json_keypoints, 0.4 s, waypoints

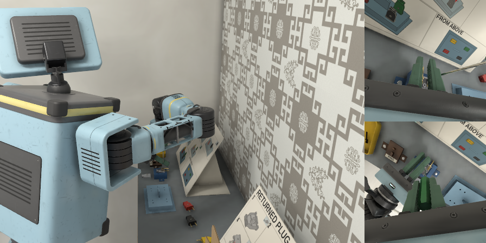R 515 -51 163, 13 10 -99, -8 -99 -11, 18. L 552 -42 55, 41 -77 -49, -73 -60 33, 10. Base. Camera -632 -897 812, 79 51 -35, 55 -84 1
{"right": {"points": [499.9, -63.3, 281.3, 516.8, -32.3, 165.0, 513.8, -69.5, 160.8]}, "left": {"points": [503.3, 49.9, 114.5, 540.8, -51.4, 60.2, 563.1, -33.3, 50.1]}, "base": [0.0, 0.0, 0.000]}

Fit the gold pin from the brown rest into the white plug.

{"right": {"points": [534.3, -30.1, 303.9, 534.9, -20.3, 183.9, 533.2, -40.2, 183.9]}, "left": {"points": [470.4, 46.5, 120.9, 527.3, -39.1, 58.1, 543.0, -26.1, 57.8]}}
